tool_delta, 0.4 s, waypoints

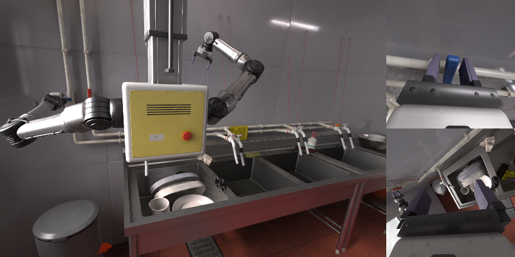R 44 -102 1286, -33 85 41, 93 36 -2, 94. L -840 153 1203, -34 0 94, 0 -100 0, 42. Base. Camera 900, 1 25 97, 100 -4 0

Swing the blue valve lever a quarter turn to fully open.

R500500500 L500500500500500500458 B500500500
